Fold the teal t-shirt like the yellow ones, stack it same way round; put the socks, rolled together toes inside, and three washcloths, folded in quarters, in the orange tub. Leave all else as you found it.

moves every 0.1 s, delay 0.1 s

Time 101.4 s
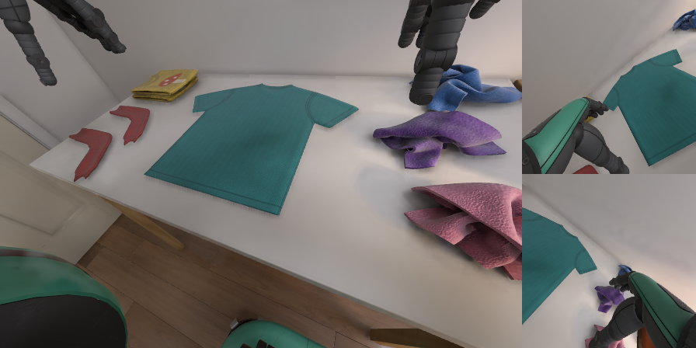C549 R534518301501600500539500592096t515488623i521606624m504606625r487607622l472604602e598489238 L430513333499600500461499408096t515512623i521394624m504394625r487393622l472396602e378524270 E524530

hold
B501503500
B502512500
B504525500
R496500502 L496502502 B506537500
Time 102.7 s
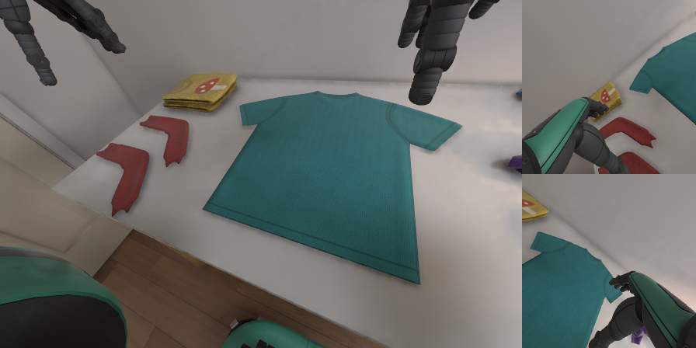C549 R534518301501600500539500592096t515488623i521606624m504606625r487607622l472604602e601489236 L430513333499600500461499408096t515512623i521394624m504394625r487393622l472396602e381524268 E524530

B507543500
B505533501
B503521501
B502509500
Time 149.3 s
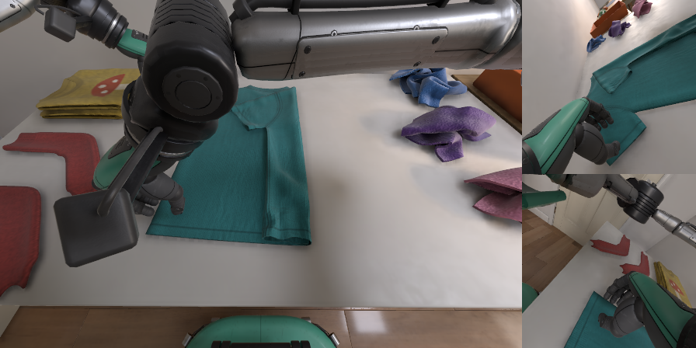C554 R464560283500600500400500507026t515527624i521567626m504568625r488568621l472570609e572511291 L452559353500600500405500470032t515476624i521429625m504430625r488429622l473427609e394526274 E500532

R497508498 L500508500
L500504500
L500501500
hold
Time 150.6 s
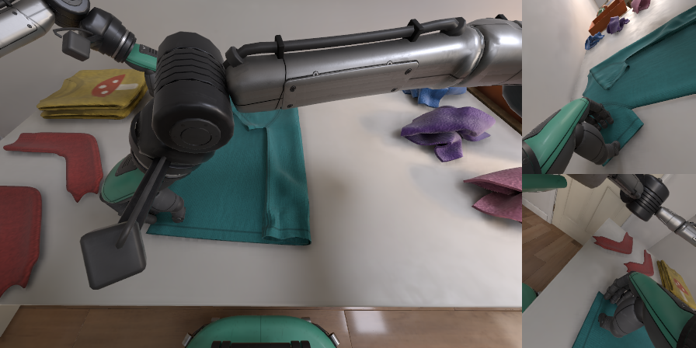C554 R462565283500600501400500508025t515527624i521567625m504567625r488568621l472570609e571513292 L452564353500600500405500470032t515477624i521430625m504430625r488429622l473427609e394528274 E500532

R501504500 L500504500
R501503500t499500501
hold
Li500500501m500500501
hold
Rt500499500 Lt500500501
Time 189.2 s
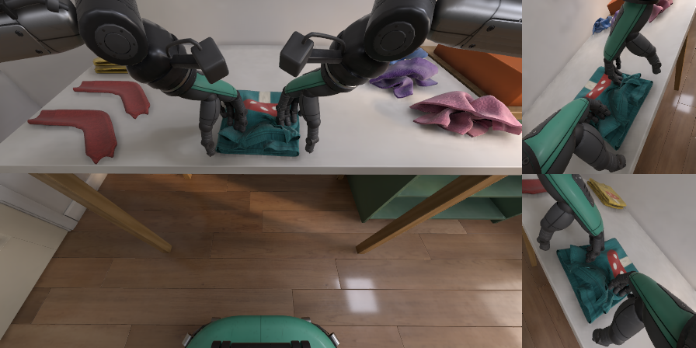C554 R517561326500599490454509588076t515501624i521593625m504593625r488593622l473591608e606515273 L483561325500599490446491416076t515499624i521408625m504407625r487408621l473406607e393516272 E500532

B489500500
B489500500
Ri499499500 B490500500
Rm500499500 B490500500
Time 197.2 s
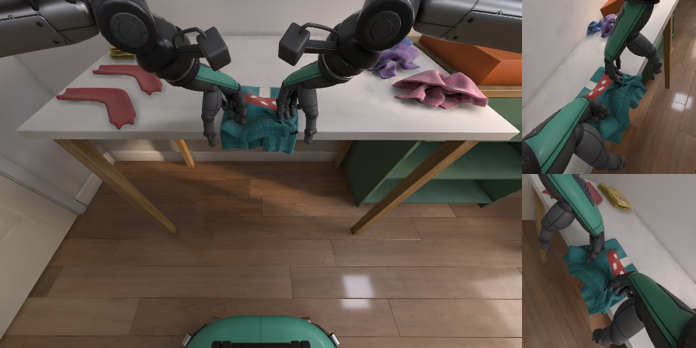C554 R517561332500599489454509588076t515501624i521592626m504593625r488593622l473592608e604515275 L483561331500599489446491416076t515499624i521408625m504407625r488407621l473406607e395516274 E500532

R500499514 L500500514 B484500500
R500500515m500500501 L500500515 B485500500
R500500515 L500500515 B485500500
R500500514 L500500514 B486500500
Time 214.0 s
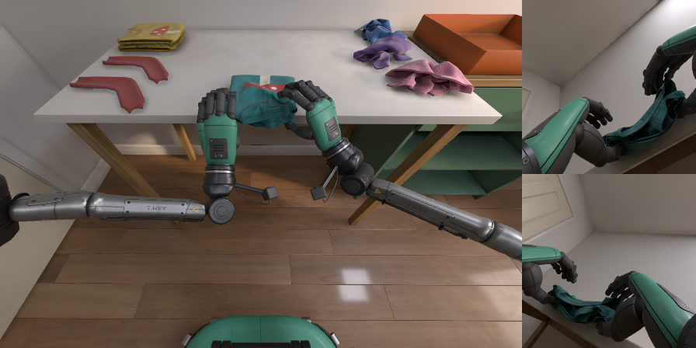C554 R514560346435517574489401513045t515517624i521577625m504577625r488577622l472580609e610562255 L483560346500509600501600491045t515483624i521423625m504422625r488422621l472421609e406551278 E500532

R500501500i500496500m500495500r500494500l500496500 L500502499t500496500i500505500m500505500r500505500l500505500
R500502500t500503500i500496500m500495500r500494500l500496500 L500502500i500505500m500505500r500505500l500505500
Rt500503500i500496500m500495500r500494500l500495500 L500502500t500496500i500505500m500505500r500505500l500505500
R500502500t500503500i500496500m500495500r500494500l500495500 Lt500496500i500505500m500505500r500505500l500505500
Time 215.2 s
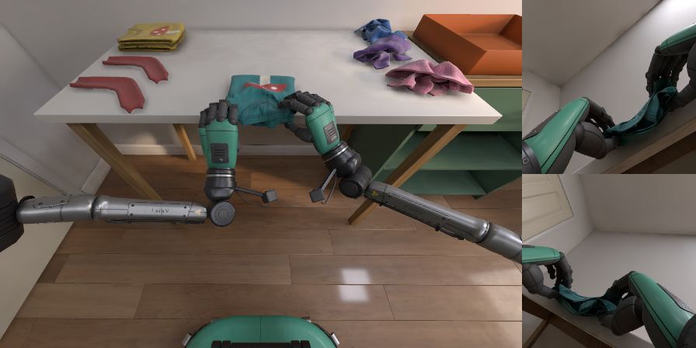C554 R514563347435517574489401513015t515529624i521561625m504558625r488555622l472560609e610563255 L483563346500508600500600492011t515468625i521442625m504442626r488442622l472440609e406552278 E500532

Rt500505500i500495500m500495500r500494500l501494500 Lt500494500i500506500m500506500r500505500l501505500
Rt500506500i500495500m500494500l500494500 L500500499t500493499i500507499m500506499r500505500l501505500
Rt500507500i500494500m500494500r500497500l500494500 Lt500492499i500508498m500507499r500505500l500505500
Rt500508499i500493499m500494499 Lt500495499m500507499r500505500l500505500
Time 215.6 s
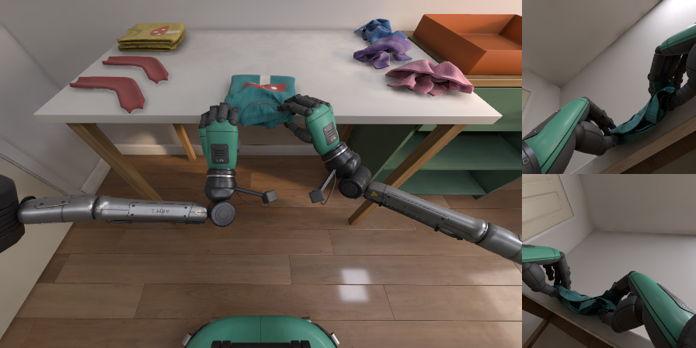C554 R514564347435517574489401513008t515532625i521557626m504553626r487548622l472553610e610563255 L484563346500508600500600492005t515466626i521446626m504446626r488448622l473446609e406552278 E500532

Rt500504499i500492499 Lt500488497m500503498
Ri500492498m500495498 Lt502473490i498514495m500507496
Rt502521494i499491497m500493497 Lt504461482i497520491m501510493
Rt504535487i498486493m501491494 Lt505459480i497523490m501512494
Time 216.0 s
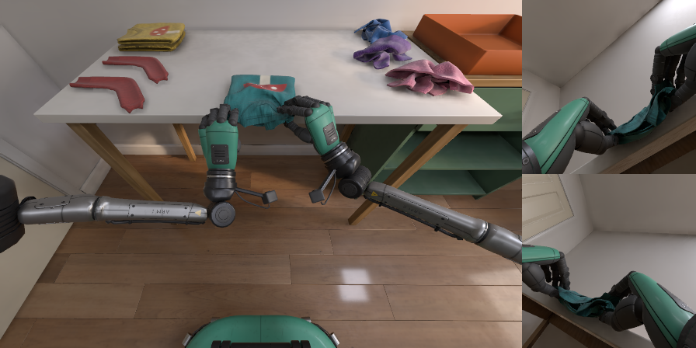C554 R514564347435517574489401513007t514530626i522552626m504550627r487547622l472549610e610563255 L484563346500508600500600492003t515465626i522447626m504448626r487452622l472451609e406552278 E500532

Rt505544480i498481490m502488493
Ri498480490
hold
Lm499513493
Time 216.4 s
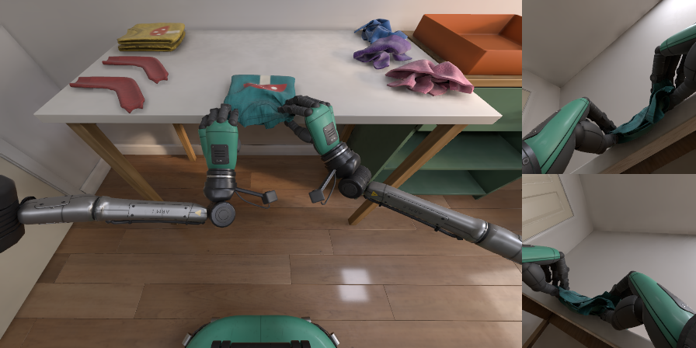C554 R514564347435517574489401513003t513533626i520553626m501551627r487547622l472549610e610563255 L484563346500508600500600492002t515465626i522448626m506448626r487452622l472451609e406552278 E500532

hold
Lt505459479i497522489
Lt505458479i497523489
R500497501499500499500 L500496501499501500500
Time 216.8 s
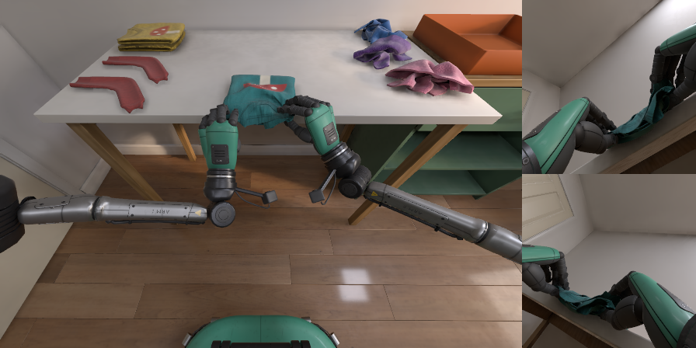C554 R514564347435517574489401513003t514533625i522553626m501551627r487548622l472549610e610563255 L484563346500508600500600492001t515465626i522448626m501449626r487453622l472451609e406552278 E500532

R500491502498500498500 L500491503497501500500e497491501
R500485503497500498500 L500486504495500500500
R500483504496500498500 L500483505494500500500
R500481506496500497500 L499481507494500500500
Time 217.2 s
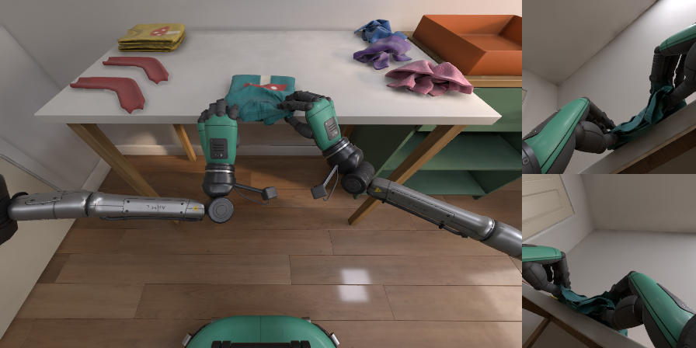C554 R514561348435520573487402515003t514533625i522553626m501551627r487548622l472549610e610562255 L484561347501512599500599488001t515464626i522447626m501449626r487453622l472451609e405550278 E500532

R501479508496500496500 L499479508493500500500
R501478509495500495500 L500479509492500500500
R501479510494499495500 L500479510492499500500e497485502
R501479511494499495500 L500479511492499500500e499484504
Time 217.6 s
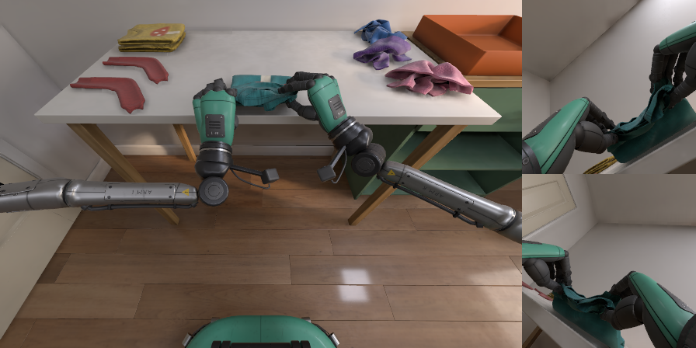C554 R514553351436529572481404522003t514533626i522553626m501551627r487547622l472549610e612558256 L483553351501523597500597477001t515464626i522447626m501449626r488453622l472451609e402545278 E500532

R501480512495499495500 L501479512491499500500
R500482512495499495500 L501482513492499500500
R500482513495499496500 L500482512493499500500
R501485512496499496500 L500485511494499500500
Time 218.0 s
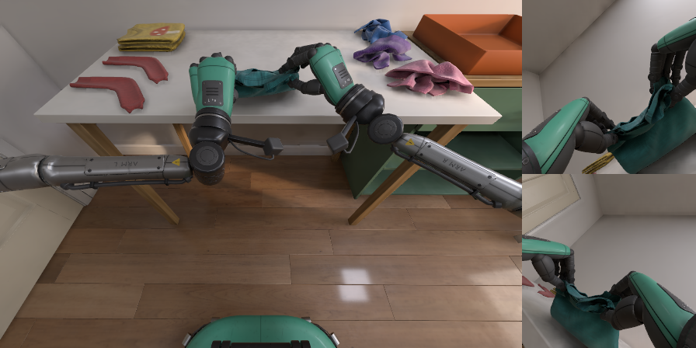C554 R514546355437538568474407528003t514533626i522553626m501551627r487547622l472549610e612554259 L483545355499534594500594466001t515464626i522447626m501449626r488453622l472451609e402539279 E500532

R501487510497500497500 L500487510494499500500
R501492507497500498500 L500492507496500500500
hold
R501499500
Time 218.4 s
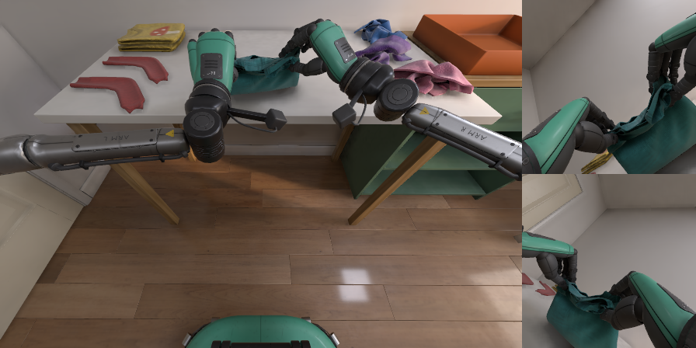C554 R514540360438545565469411533003t514533626i522553626m501551627r487547622l472549610e612545264 L483540360498542591501591458001t515464626i522447626m501449626r488453622l472451609e403536280 E500532

L500499499
hold
hold
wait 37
R499494502499501499500 L500495503498500500500
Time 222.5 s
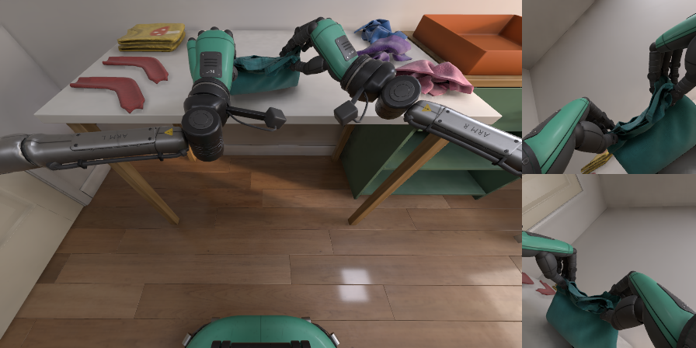C554 R514540360439546564469411533003t514533626i522553626m501551627r487547622l472549610e612545264 L483540360498542591501591458001t515464626i522447626m501449626r488453622l472451609e402536280 E500532

R499489505498502498500 L500489506497501500500
R501485507498502497500 L500486507496502500500e498488500
R501486507497502497500 L499485508496502500500e498487500
R501484507497502497500 L499484509496502500500
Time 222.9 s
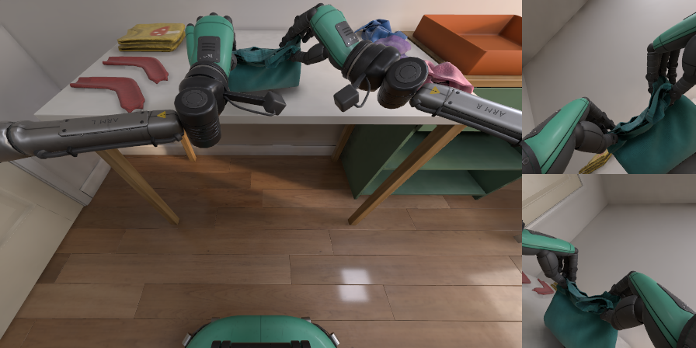C554 R514535362441549564467413536003t514533626i522553626m501551627r487547622l472549610e613537266 L484535362500547589500589453001t515464626i522447626m501449626r488453622l472451609e402533281 E500532

R501484507497503497500 L500484510495502500500
R500483507497503497500 L500483510494502500500
R500482507497503496500 L500482510494503500500
R499482506496503496500 L500483510494503500500
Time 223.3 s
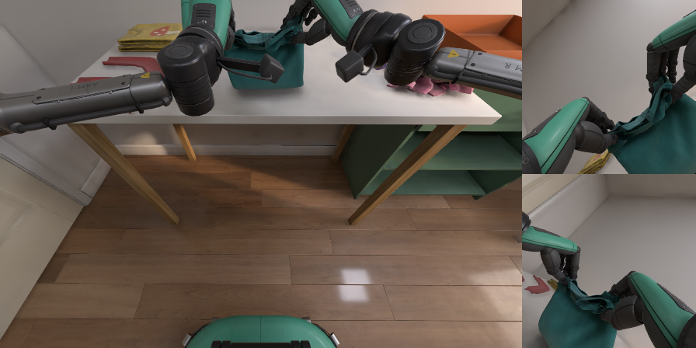C554 R514529365446554564465416541003t514533626i522553626m501551627r487547622l472549610e612524268 L484529367502553584498585447001t515464626i522447626m501449626r488453622l472451609e402529281 E500532

R499482505496503496500 L500483511494503500500
R498483503496504497500 L500484511494503500500e502486501
R500484501496506497500e489460496 L500485511495505501500
R499485499497508497500e488460494 L500485511496507501500
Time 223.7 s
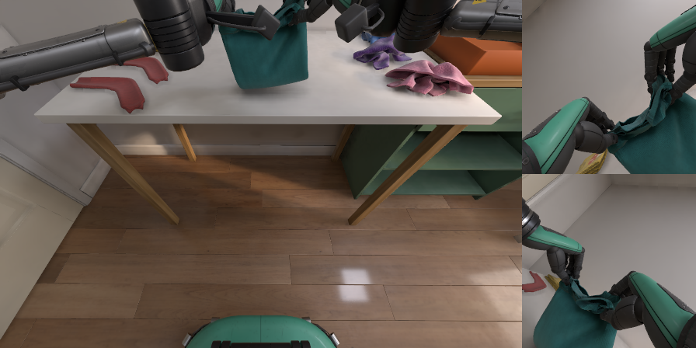C554 R514523368452560563464420548003t514533626i522553626m501551627r487547622l472549610e609509269 L484523372506561579495579439000t515464626i522447626m501449626r488453622l472451609e403524281 E500532

R498484498497509498500e487465494 L499485511497509500500
R497487498497510498500e487473496 L500487512497510500500
R497486499497511498500e487476496 L500486512497511501500
R497487498497511498500e487480498 L501486511497511501500
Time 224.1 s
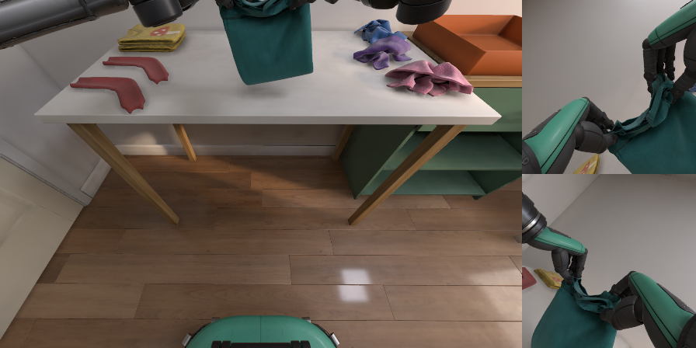C554 R513517367461564566467423555003t514533626i522553626m501551627r487547622l472549610e604495267 L484518376515565575487576437000t515464626i522447626m501449626r488453622l472451609e402520280 E500532

R496488497497511499500e487483499 L501488510497510501500
R495489496497511499500e487486501 L501489510497510501500
R495491497497510498500e489491503 L501491510497510500500
R496492497497510498500e490494504 L502491509498510500500
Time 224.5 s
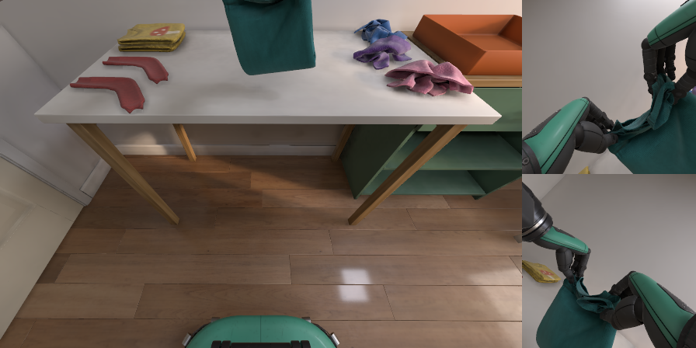C554 R512512367475568569477427564003t514534626i522553626m501551627r487547622l472549610e598487266 L485513381526569567475572436000t515464626i522447626m501449626r488453622l472451609e402515280 E500532

R496495497497510499500e490497506 L503494508498510501500
R496495497497510499500e490500508 L503495508498510501500
R496495498497510499500e490500508 L502494508498510501500
R497496498497510500500e490500508 L503495508498509501500
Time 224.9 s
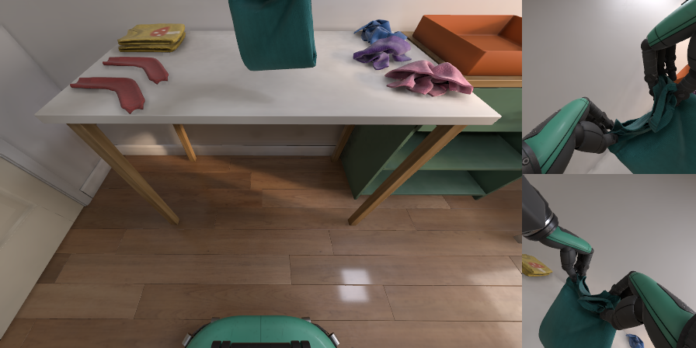C554 R511510366485571569484430569003t514534626i522553626m501551627r487547622l472549610e594486269 L487511384534571561465570438000t515464626i522447626m501449626r488453622l472451609e404510280 E500532

R497496497498509500500e490499507 L504495507499509501500
R497496497498508500500e490499506 L505496507499508501500
R497497497498508500500e489499506 L505497506498508501500
R498497498498508500500 L505498505498508502500
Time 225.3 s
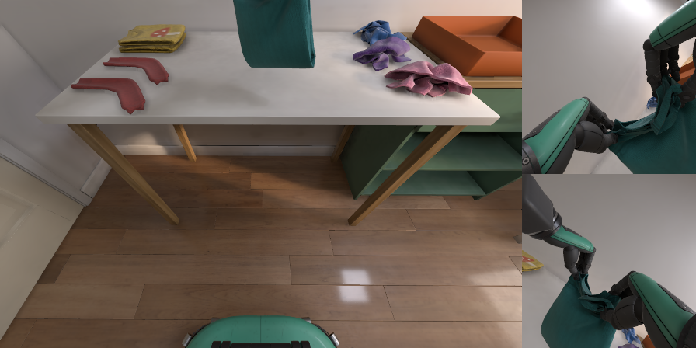C554 R510509365495574567495432574003t514534625i522553626m501551627r487547622l472549610e590486272 L489509388541574553455568442000t516464626i522447626m501449626r488453622l472451609e408508282 E500532

R497497497498507499500e490500506 L505497505499508502500
R497498497498507499500 L506498504499507501500
R498499497498506500500 L506499503499506501500
R498499498499505500500 L505499503500505501500
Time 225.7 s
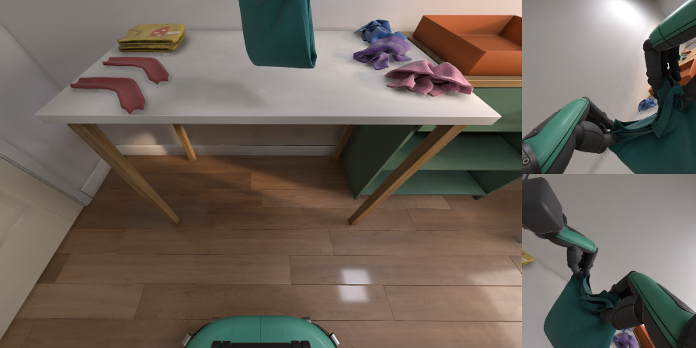C554 R509508364503576565502435576003t514534625i522553626m501551627r487547622l472549610e585486275 L492508389546576546447565446000t516464626i522447626m501449626r488453622l472451609e414513286 E500532

R499498498499505500500 L504499502500505501500
hold
hold
R500500499 L500499500500500500500
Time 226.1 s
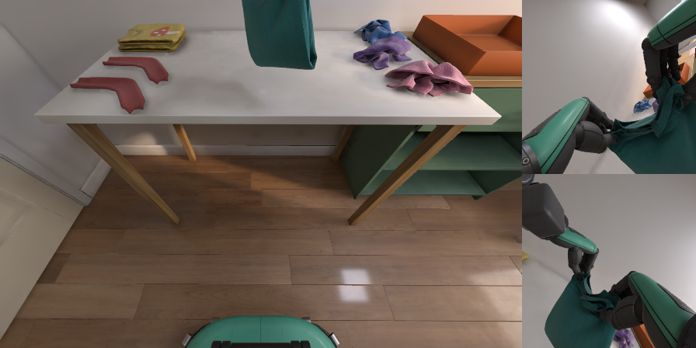C554 R509508364506576564506436576003t514534625i522553626m501551627r487547622l472549610e582485275 L493508390548577543443564449000t516463626i522447626m501449626r488453622l472451609e418514289 E500532

hold
hold
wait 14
B500501500
B501505498
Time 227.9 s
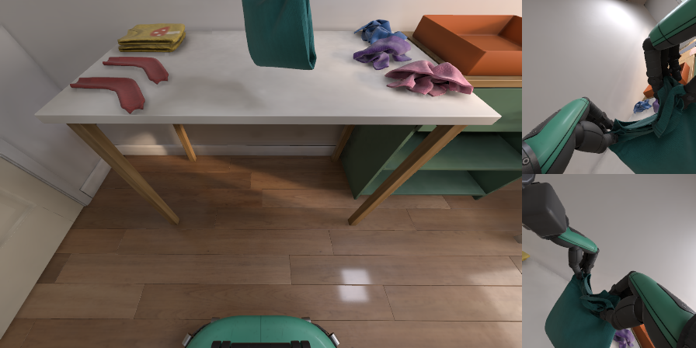C554 R509508364506576564506436576003t514534625i522553626m501551627r487547622l472549610e582485275 L493508390548577543443564449000t516463626i522447626m501449626r488453622l472451609e418514289 E500532

B502510496
B503517493
B504523491
B506529489
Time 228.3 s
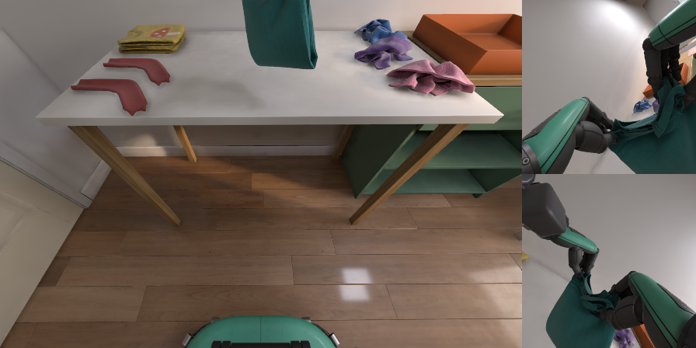C554 R509508364506576564506436576003t514534625i522553626m501551627r487547622l472549610e582485276 L493508390547577543443564449000t516463626i522447626m501449626r488453622l472451609e419514288 E500532

B507533487
B508538484
B509544482
B510549480
